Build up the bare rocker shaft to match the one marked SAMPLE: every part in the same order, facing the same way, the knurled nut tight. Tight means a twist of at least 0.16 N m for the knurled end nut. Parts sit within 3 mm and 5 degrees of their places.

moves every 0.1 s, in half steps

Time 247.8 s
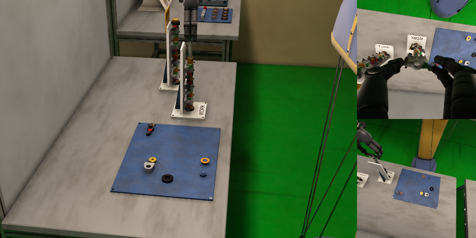C531 R508664708500600499492499400073t500456682i515553678m485551682e592550769

R502510497
hold
hold
hold
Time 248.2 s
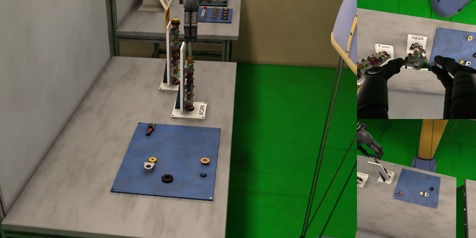C531 R508665708500600500492500400073t500456682i515553678m485551682e592550769

hold
R501506498
R503514499
R503518499
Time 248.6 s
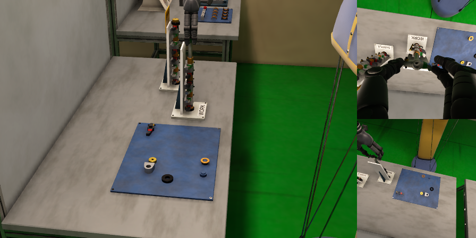C531 R508667709500600500492500400073t500456682i515553678m485551682e592551769

R501516498
R502514497
R504512498
R502512497
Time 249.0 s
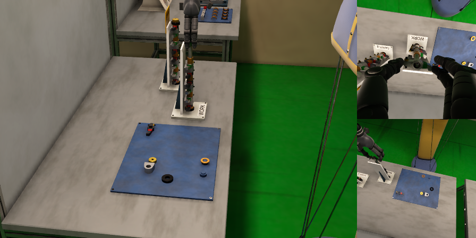C531 R508672709500600500492500400073t500456682i515553678m485551682e591552769

R502510497
R502504497
hold
hold
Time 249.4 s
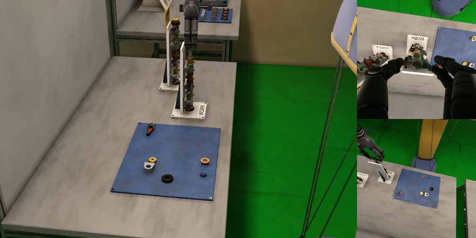C531 R508673709500600500492500400073t500456682i515553678m485551682e591553769

R501508498
R501522498
R502536497
R502540497e491514496
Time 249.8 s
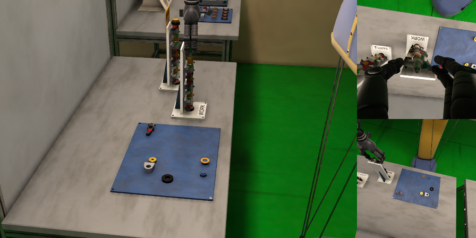C531 R508678709500600500492500400073t500456682i515553678m485551682e590555769

R504538498e492510497
R502530497
R502518497
R504510498
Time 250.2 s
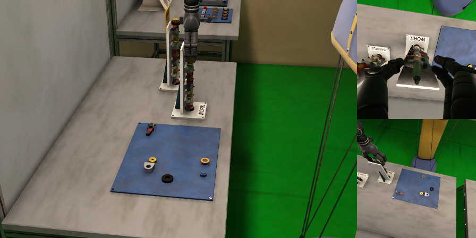C531 R508686709500600500492500400073t500456682i515553678m485551682e588557768

hold
hold
hold
Rt500488499i500511500m500511500
Rt500482499m500514499
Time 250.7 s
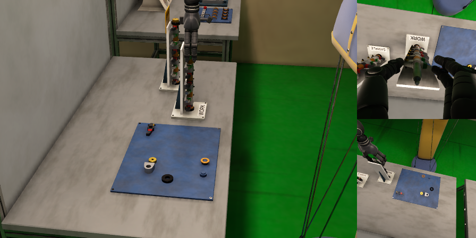C531 R508686709500600500492500400074t500456682i515553678m485551682e588557768

Rt500483499i500510500
Rt500486498i500506500m500510498
Rt500493497m500505498
Rt500496496m500503497
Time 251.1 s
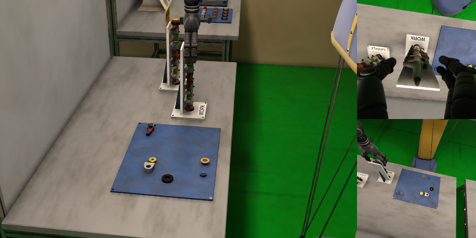C531 R508687709500600500492500400108t500435680i515565678m485566681e588557768

Rt500500497m500502498
Rt500502498m500500498
Rt500503499
hold
hold
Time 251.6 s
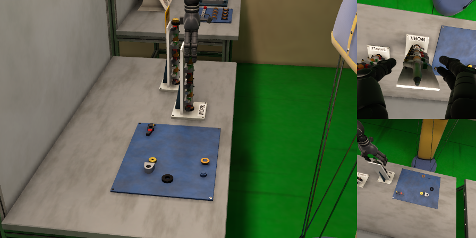C531 R508687709500600500492500400106t500438676i515566678m485566678e588557768

R517492497i500496500m500496500
R533486493t500508500i500488500m500488500
R550480490m500488500
R555480482500502500500t500508500i500488500m500488500
